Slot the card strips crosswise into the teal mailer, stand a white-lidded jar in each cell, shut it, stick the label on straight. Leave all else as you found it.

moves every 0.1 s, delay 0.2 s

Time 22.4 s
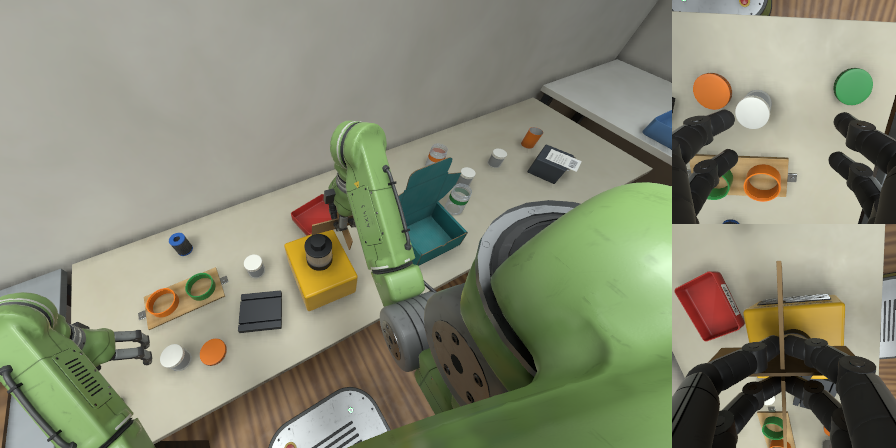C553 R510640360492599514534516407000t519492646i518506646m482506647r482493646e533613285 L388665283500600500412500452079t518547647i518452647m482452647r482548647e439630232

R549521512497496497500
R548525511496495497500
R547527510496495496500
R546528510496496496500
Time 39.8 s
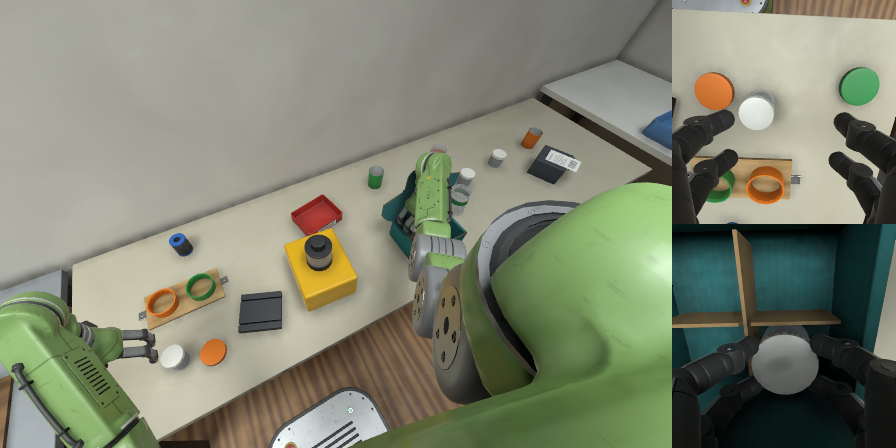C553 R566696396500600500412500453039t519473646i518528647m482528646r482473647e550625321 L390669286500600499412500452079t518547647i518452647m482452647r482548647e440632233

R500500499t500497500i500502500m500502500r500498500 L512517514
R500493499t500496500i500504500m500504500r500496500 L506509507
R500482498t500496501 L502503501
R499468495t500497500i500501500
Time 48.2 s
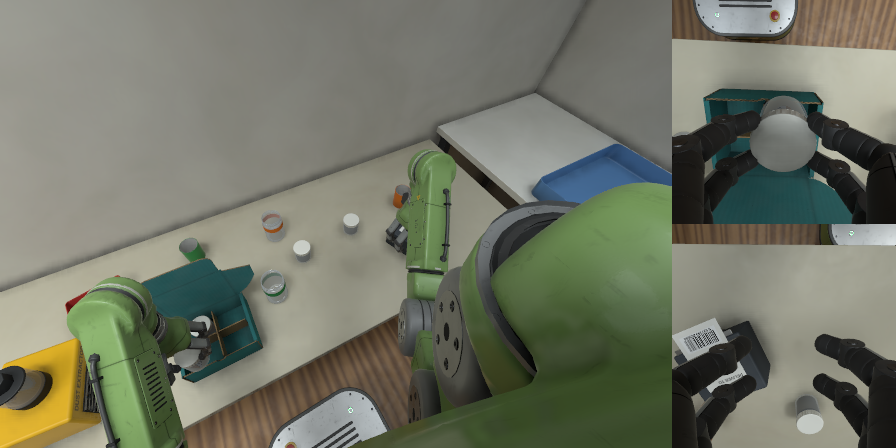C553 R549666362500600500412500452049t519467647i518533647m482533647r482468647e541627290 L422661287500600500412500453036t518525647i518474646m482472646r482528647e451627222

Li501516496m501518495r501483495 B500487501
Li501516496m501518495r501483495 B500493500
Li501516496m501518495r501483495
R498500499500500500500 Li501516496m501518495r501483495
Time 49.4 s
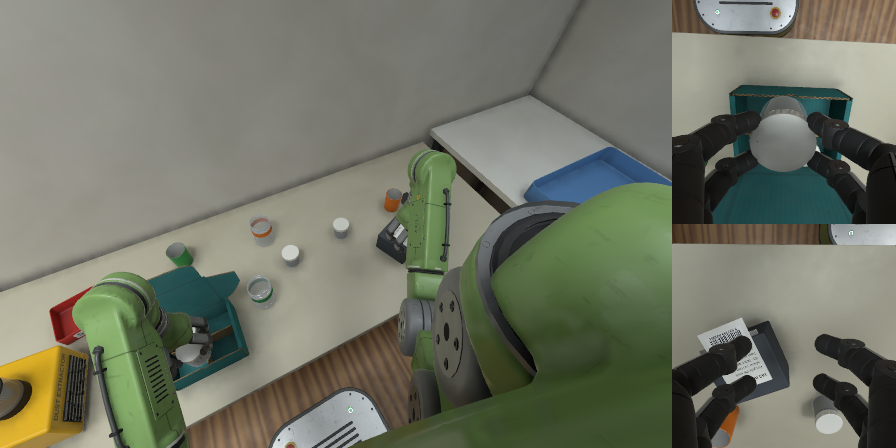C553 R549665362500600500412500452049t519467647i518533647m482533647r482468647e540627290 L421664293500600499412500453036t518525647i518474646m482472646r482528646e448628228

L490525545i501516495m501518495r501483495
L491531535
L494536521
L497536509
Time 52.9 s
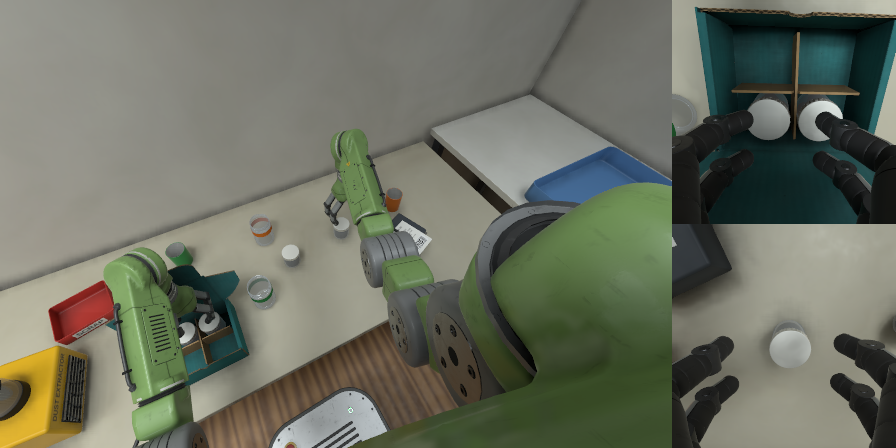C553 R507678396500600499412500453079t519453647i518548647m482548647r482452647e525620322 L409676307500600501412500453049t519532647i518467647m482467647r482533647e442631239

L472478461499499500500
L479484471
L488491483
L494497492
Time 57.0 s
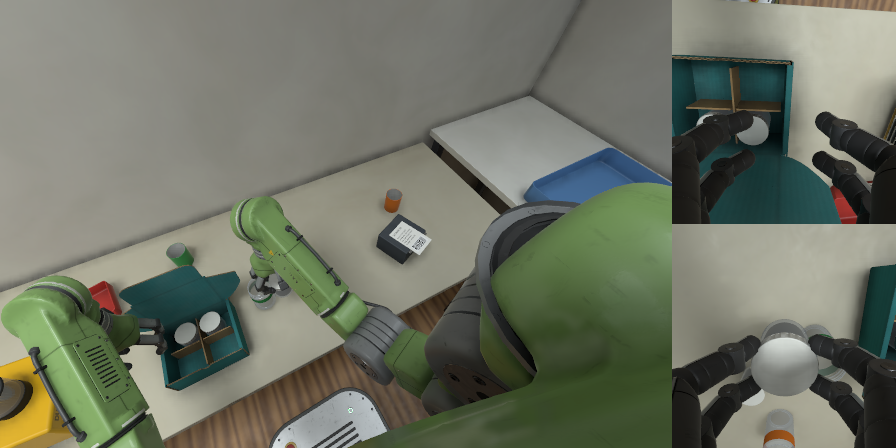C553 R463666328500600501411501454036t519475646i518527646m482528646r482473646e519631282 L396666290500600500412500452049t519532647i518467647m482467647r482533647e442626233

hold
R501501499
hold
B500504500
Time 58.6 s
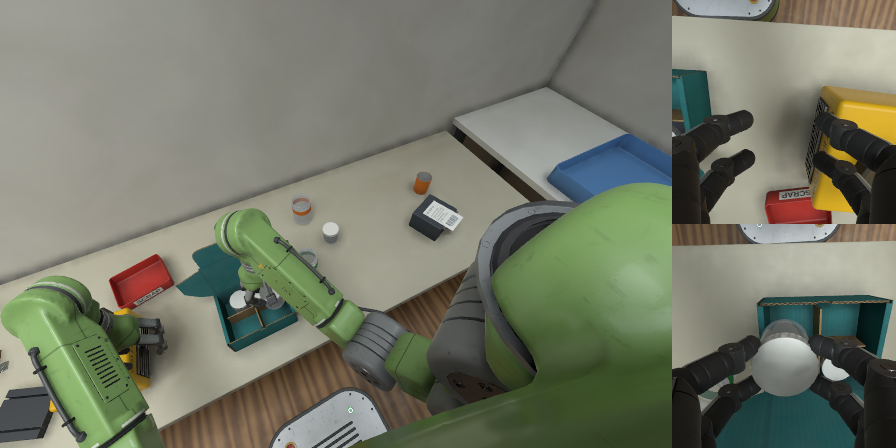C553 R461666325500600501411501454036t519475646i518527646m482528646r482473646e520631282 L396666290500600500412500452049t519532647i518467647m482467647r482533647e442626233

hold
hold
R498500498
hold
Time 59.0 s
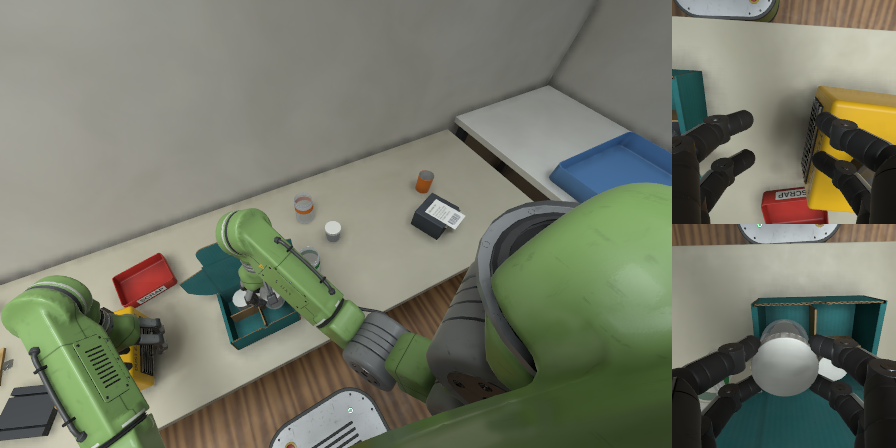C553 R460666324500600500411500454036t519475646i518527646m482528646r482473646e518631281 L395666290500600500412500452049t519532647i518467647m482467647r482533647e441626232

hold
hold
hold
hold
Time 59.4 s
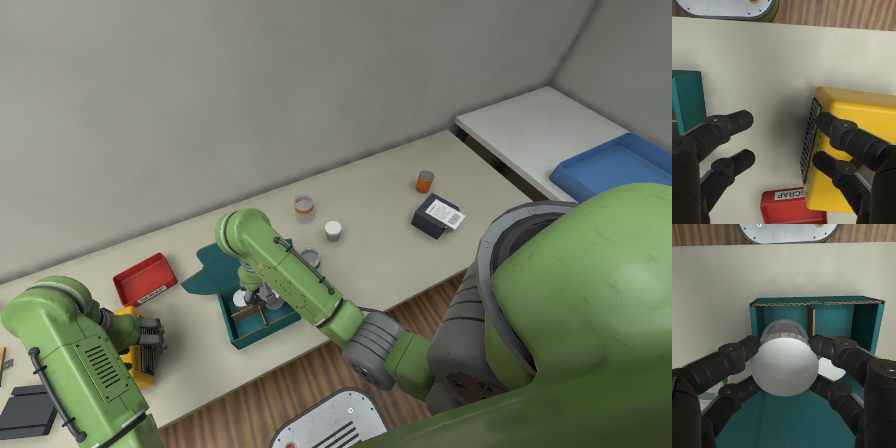C553 R461666324500600500411500454036t519475646i518527646m482528646r482473646e519631282 L396666290500600500412500452049t519532647i518467647m482467647r482533647e442626233

R497508500
R494518500
R492530501e497512500
R492537502e499513500
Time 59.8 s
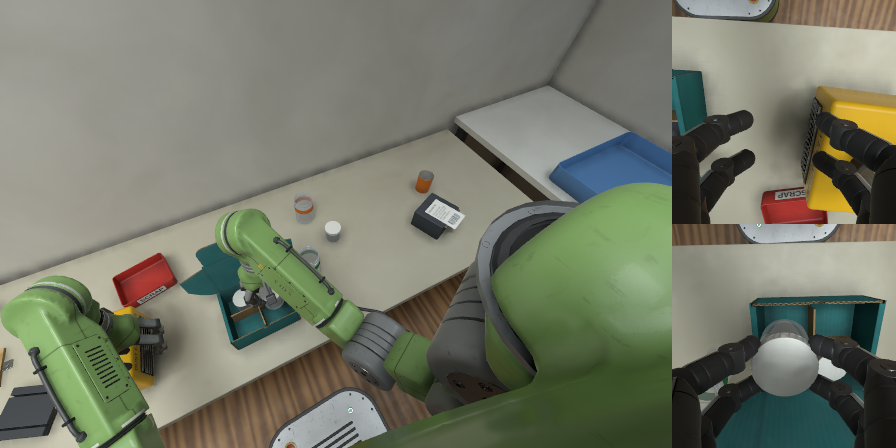C553 R460668324500600500411500454036t519475646i518527646m482528646r482473646e518633282 L396666290500600500412500452049t519532647i518467647m482467647r482533647e442626233

R495538501e501512499
R498534500
R499528500
R500525499
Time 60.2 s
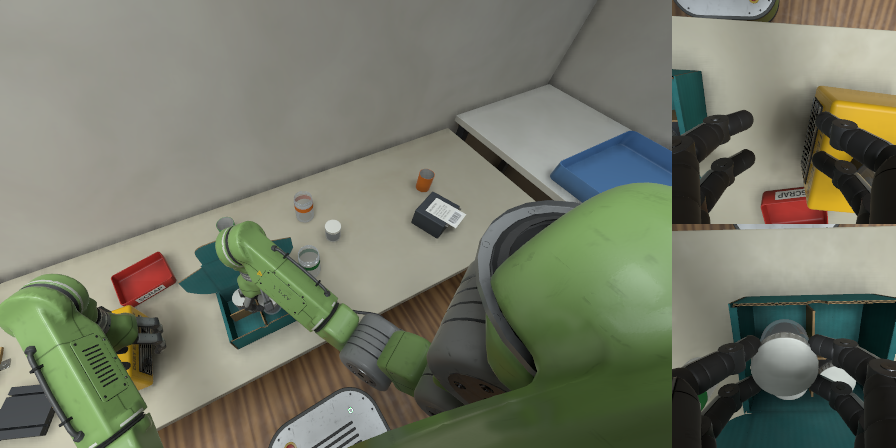C553 R457681325501600500411501454036t519475646i518527646m482528646r482473646e518635282 L396664290500600500412500452049t519532647i518467647m482467647r482533647e442625233

R500521499
R499517499
R499514499
R500512499
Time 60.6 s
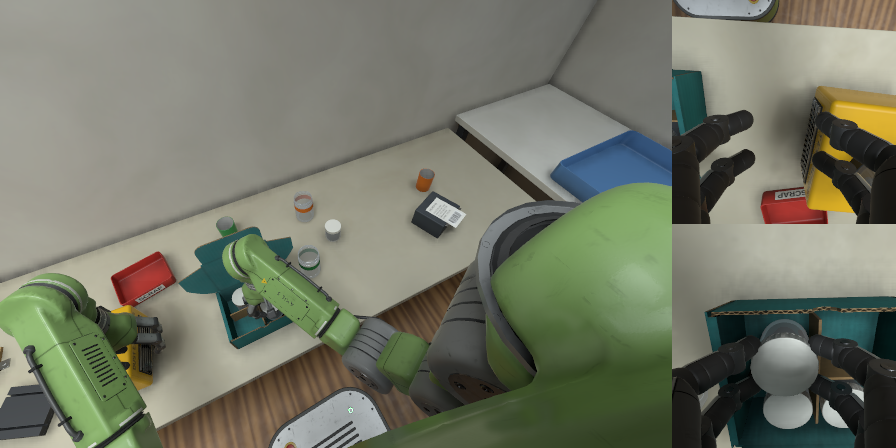C553 R456691325500600500411500454036t519475646i518527646m482528646r482473646e519638281 L396664290500600500412500452049t519532647i518467647m482467647r482533647e442625233

R500507499
hold
hold
hold
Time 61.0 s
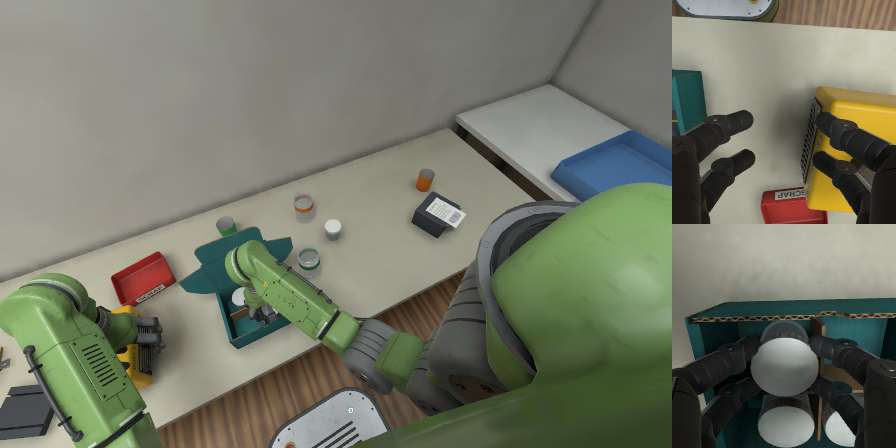C553 R456695325500600500411500454036t519475646i518527646m482528646r482473646e519638281 L396664290500600500412500452049t519532647i518467647m482467647r482533647e442625233

Rt500506499i500492498m500491498r500508498
Rt500501500i500499500m500499500r500501500
Rt500499500i500501500m500501500r500499500
Rt500499500i500502500m500502500r500499500
Rt500498500i500502500m500502500r500498500
Rt500497500i500502500m500502500r500498500
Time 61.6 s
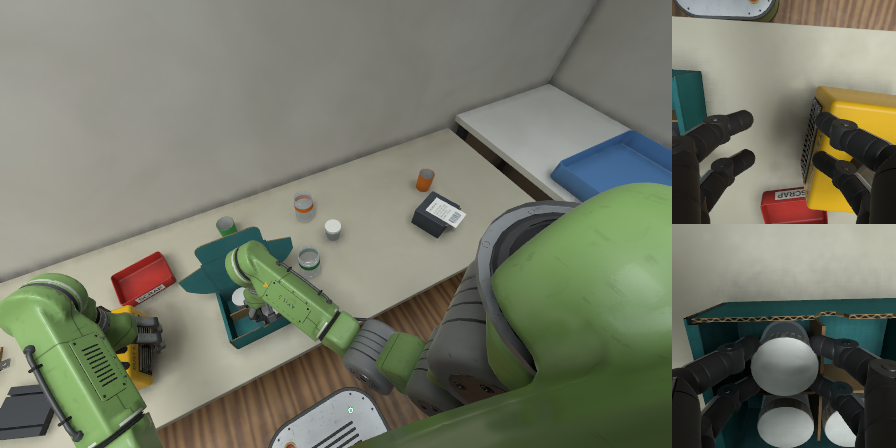C553 R456695325500600500411500454039t519473647i518529647m482530647r482471647e519638281 L396664290500600500412500452049t519532647i518467647m482467647r482533647e442625233

Rt500496500i500503500m500503500r500496500
Rr500498500
Rm500501500
Rr500499500
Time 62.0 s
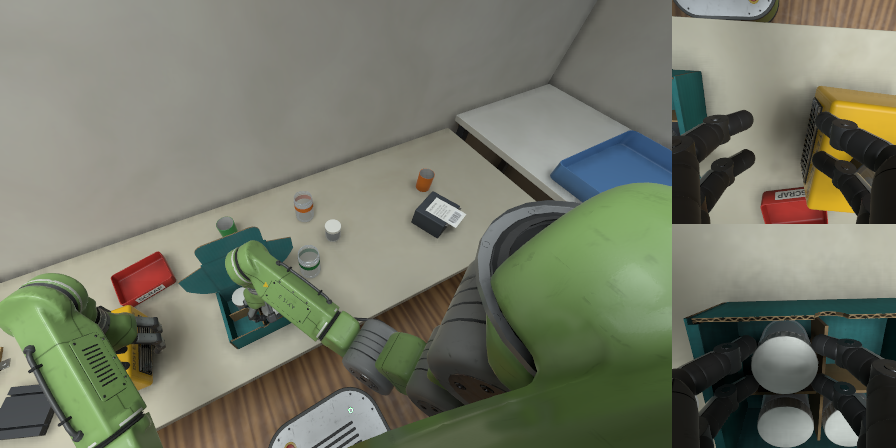C553 R456695325500600500411500454046t519469647i518531647m482532647r482469647e519638281 L396664290500600500412500452049t519532647i518467647m482467647r482533647e442625233

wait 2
R501502500
hold
R501496500
R500486499
R504473503
R512462509t499499500
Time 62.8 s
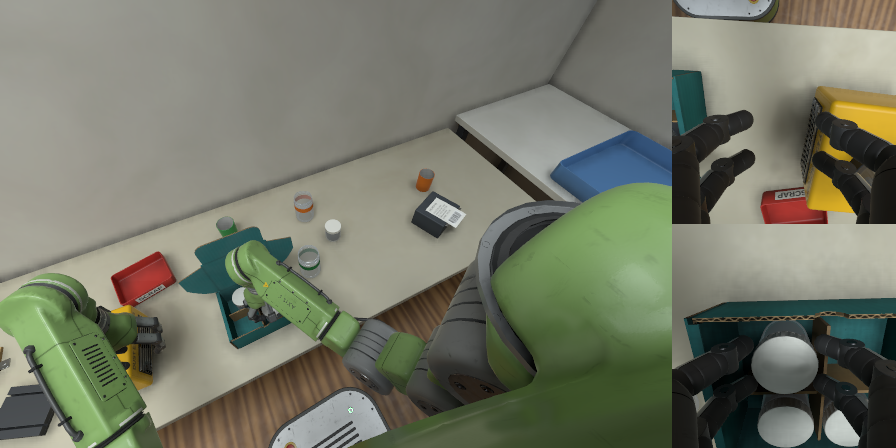C553 R456693325500600500411500454048t519468647i518532647m482533647r482468647e519638281 L396664290500600500412500452049t519532647i518467647m482467647r482533647e442625233

R523463519
R535474530
R544485538
R547489540
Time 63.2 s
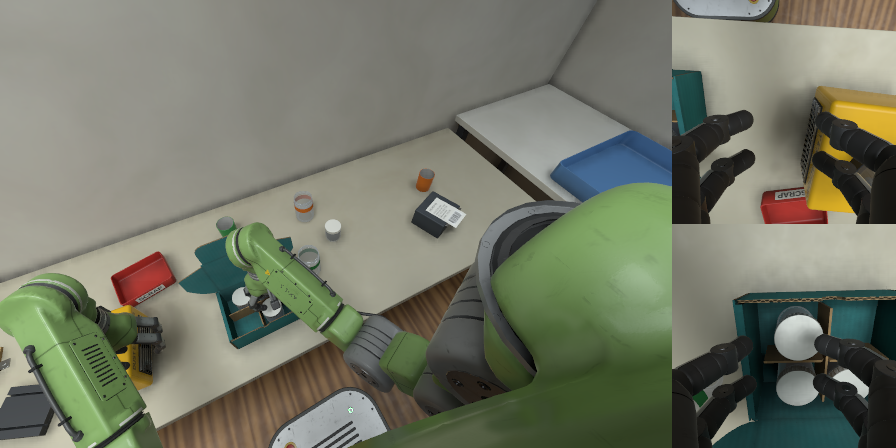C553 R463679331499600501411500454048t518468647i518532647m482533647r482468647e521635283 L396664290500600500412500452049t519532647i518467647m482467647r482533647e442625233

R547490540
R546490540500499499500
R542492543
R536496547
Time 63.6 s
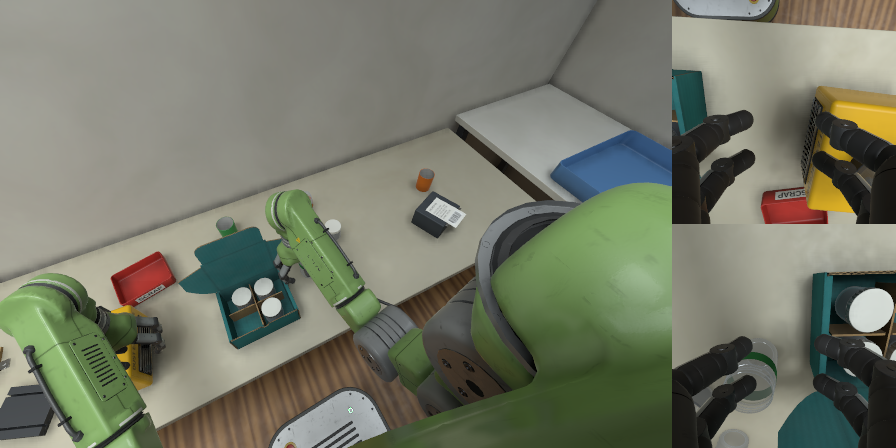C553 R482674348499600500411499454049t518468647i518532647m482533647r482468647e525632288 L396664290500600500412500452049t519532647i518467647m482467647r482533647e441625233

R526502553
R516508557
R509510559
R507511558
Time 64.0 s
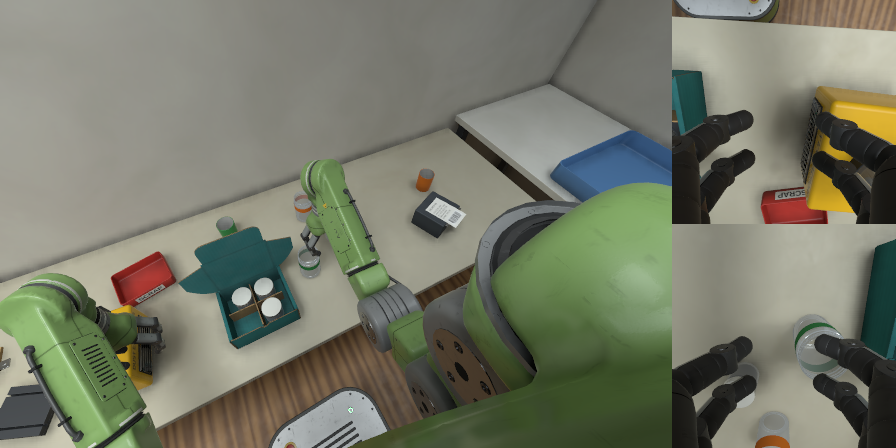C553 R495673369500600499411499453049t518468647i518532647m482533647r482468647e524628303 L395664290500600500412500452049t519532647i518467647m482467647r482533647e441625233

R505509549
R503507536502499500500
R502504521
R501502508
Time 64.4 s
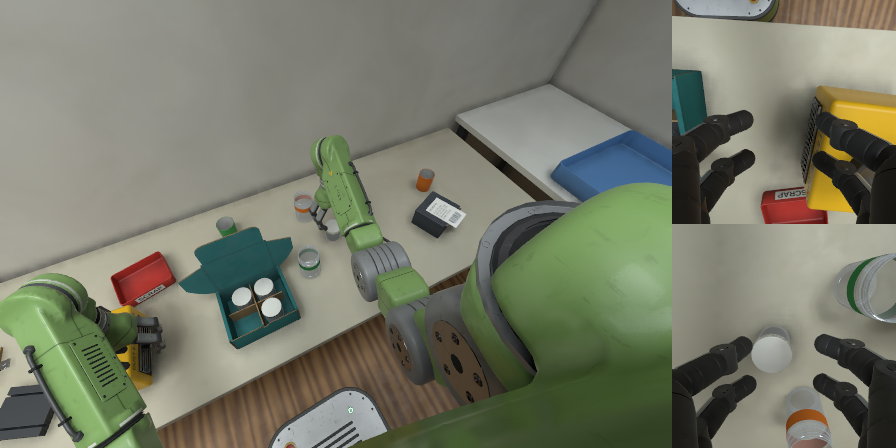C553 R498677391500600499412500453049t518468647i518532647m482533647r482468647e521620319 L396664290500600500412500452049t519532647i518467647m482467647r482533647e442625232

R500501501
hold
hold
R500508500t500496500i500504500m500504500r500496500
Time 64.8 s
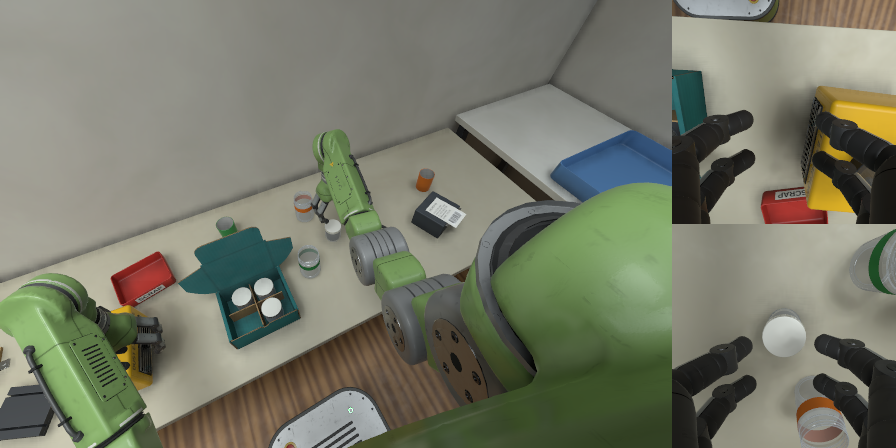C553 R498677395500600500412500453049t518468647i518532647m482533647r482468647e521620321 L396664290500600500412500452049t519532647i518467647m482467647r482533647e442625233

R500516500
R500524499
R500528499
R500527499
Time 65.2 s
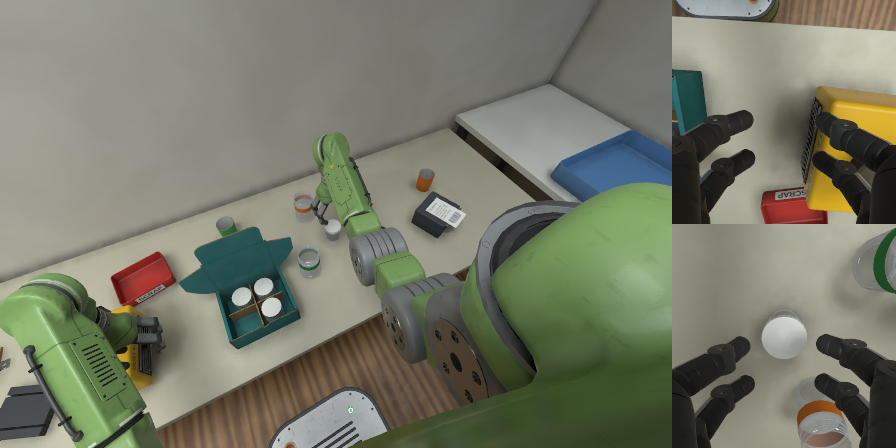C553 R498682395500600500412500453055t518464647i518535647m482535647r482465647e521621321 L396664290500600500412500452049t519532647i518467647m482467647r482533647e442625233

R500523500
R500520499
R501516499
R501510498
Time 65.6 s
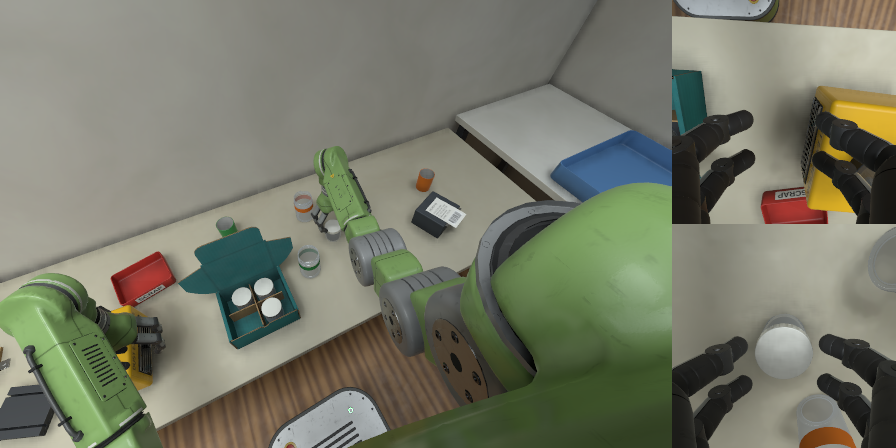C553 R498693395500600500412500453056t518464647i518536647m482536647r482464647e521622322 L396664290500600500412500452049t519532647i518467647m482467647r482533647e442625232

hold
hold
hold
Rt500506500i500494500m500494500r500506500
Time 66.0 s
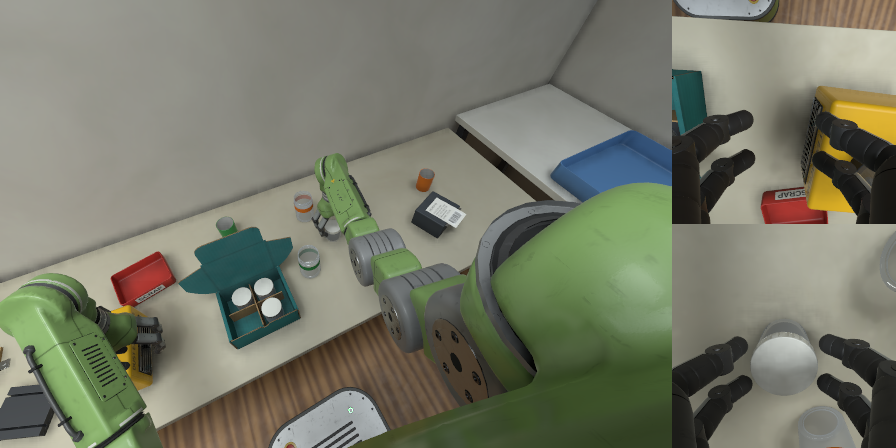C553 R498696395500600500412500453056t518464647i518536647m482536647r482464647e521622322 L396664290500600500412500452049t519532647i518467647m482467647r482533647e442625232

Rt500511500i500489500m500489500r500511500
Rt500512500i500488500m500488500r500512500
Rt500503499i500496499m500496499r500504499
Rt500505498i500491498m500491498r500508498
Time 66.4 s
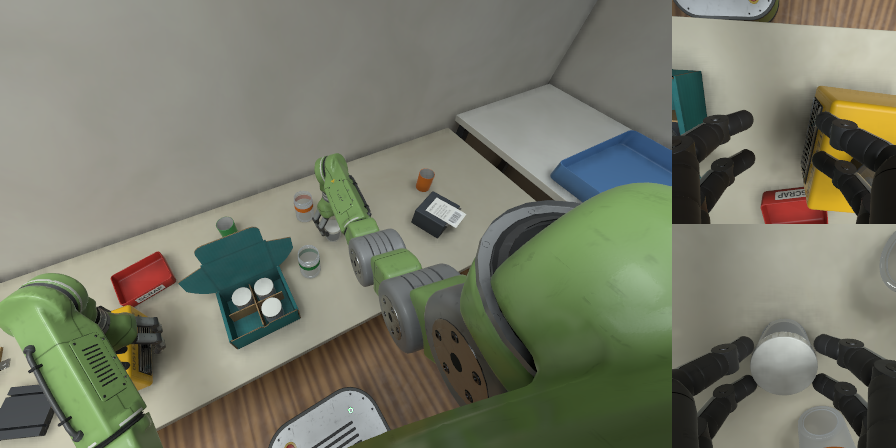C553 R498696395500600500412500453040t518472647i518529647m482529647r482471647e521622322 L396664290500600500412500452049t519532647i518467647m482467647r482533647e442625232

Rt500510496i500485495m500485495r500515495
R500494500t500512497i500484495m500483495r500517495
R500484500t500511497
R500471497i500485496m500485496
R500457493
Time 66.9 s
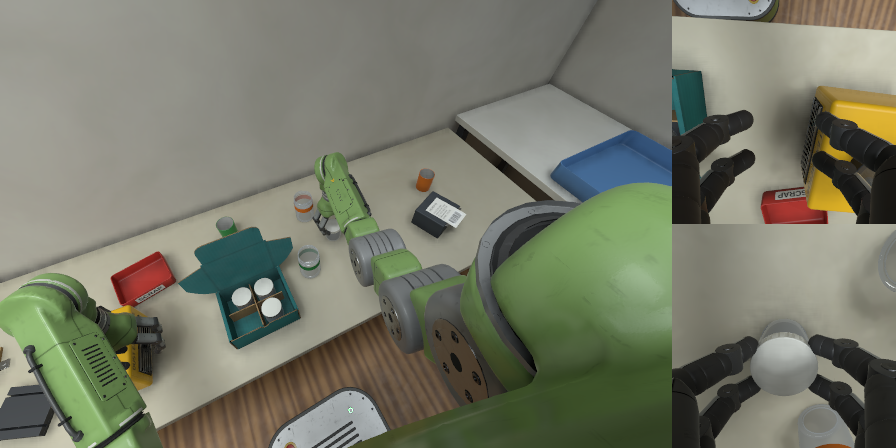C553 R498693395500600500412500453038t518473646i518527646m482527646r482472646e521622321 L396664290500600500412500452049t519532647i518467647m482467647r482533647e442625232

R498450484
R495453470
R493460457
R492466450499501500500
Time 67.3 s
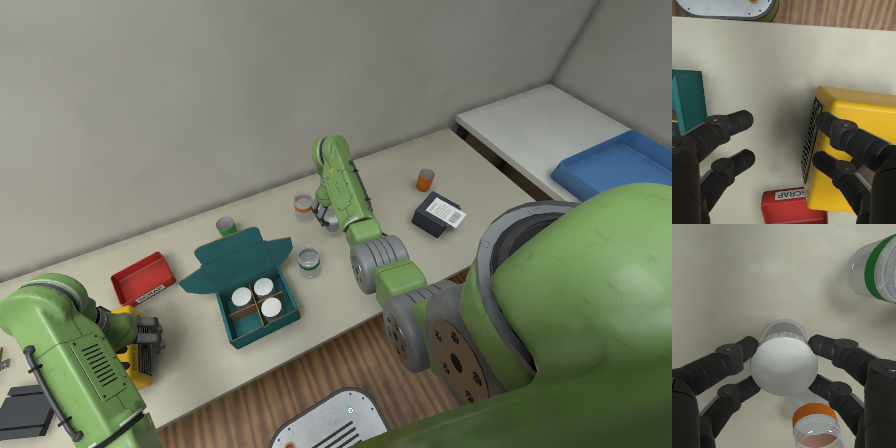C553 R497674388500600501412501453038t518473646i518527646m482527646r482473646e522623315 L396664290500600500412500452049t519532647i518467647m482467647r482533647e441625232

R489472447
R484478446
R477486446
R470495448
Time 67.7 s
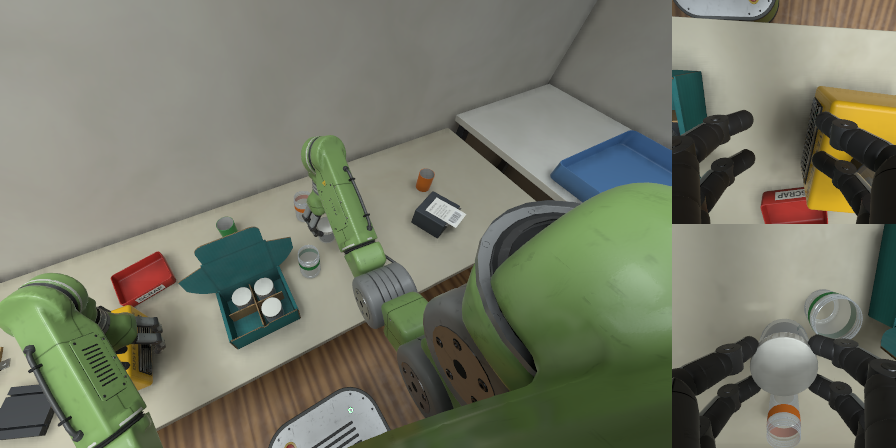C553 R492661367500600502412500453038t518473646i518527646m482527646r482473646e523624300 L395664290500600500412500452049t519532647i518467647m482467647r482533647e441625233

R464503452
R458510456
R455514459
R454515462
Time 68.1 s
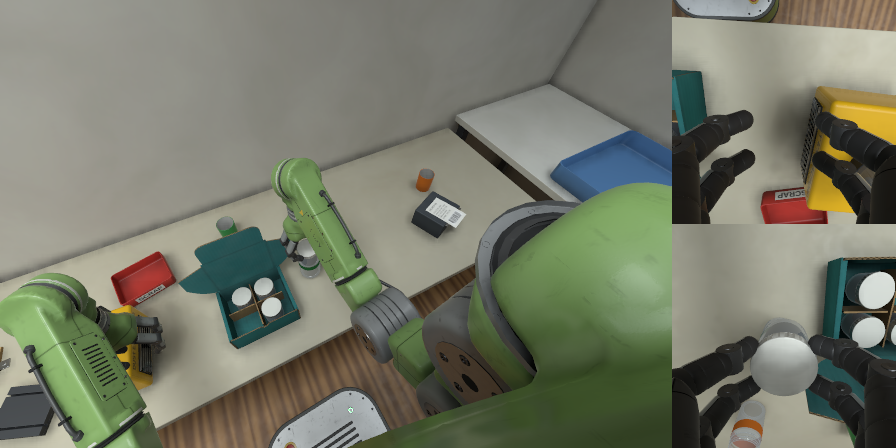C553 R477661347500600501412501453038t518473646i518527646m482527646r482473646e521627289 L395664290500600500412500452049t519532647i518467647m482467647r482533647e441625233

R454515462499501500500
R453515462
R454515463
R456515464
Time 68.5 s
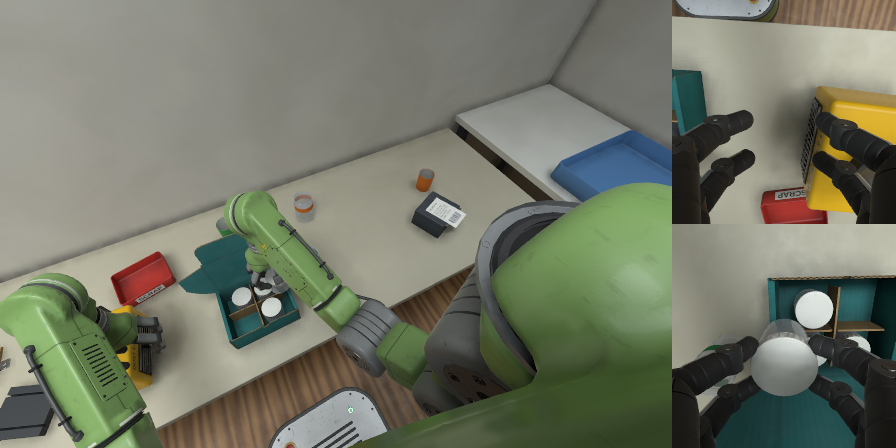C553 R458668331501600500411501454038t518473646i518527646m482527646r482473646e514631286 L396664290500600500412500452049t519532647i518467647m482467647r482533647e442625233

R463512469
R472509477
R483506486
hold
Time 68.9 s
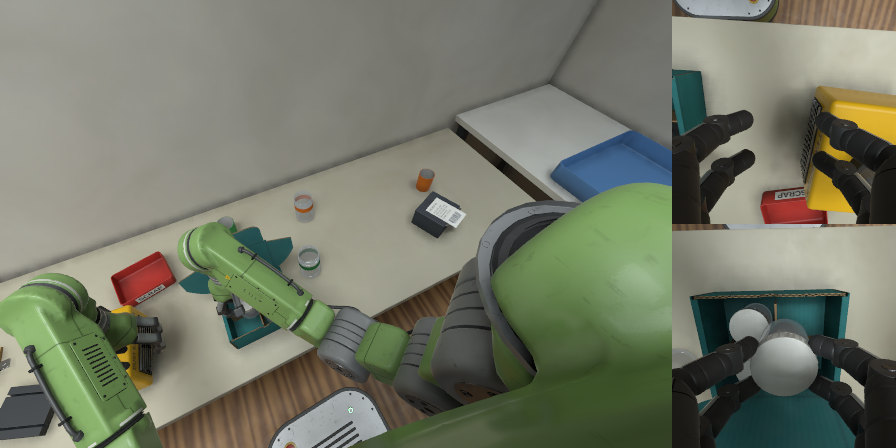C553 R442673318501600500411501454038t518473646i518527646m482527646r482473646e507633284 L396664290500600500412500452049t519532647i518467647m482467647r482533647e442625233

Re506484497
R501500499500500501500
hold
hold
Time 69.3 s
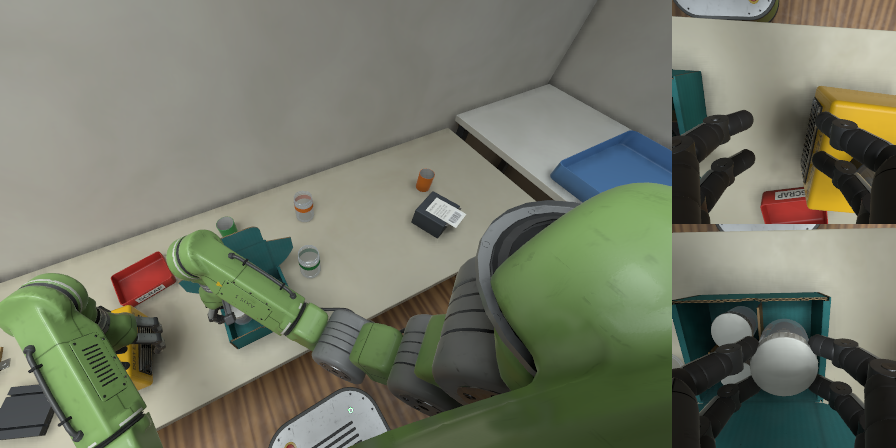C553 R440673317500600500411500454038t518473646i518527646m482527646r482473646e506633284 L396664290500600500412500452049t519532647i518467647m482467647r482533647e442625233

R501509500
R501518500
R502525500
R502527500
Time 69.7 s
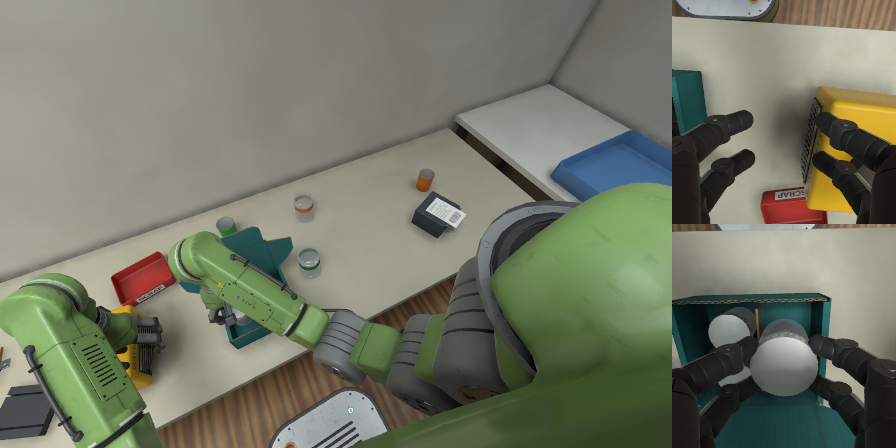C553 R440677317500600500411500454038t518473646i518527646m482527646r482473646e506634284 L396664290500600500412500452049t519532647i518467647m482467647r482533647e442625233

R502527500
R501525500500500501500
R501521500
R502516500
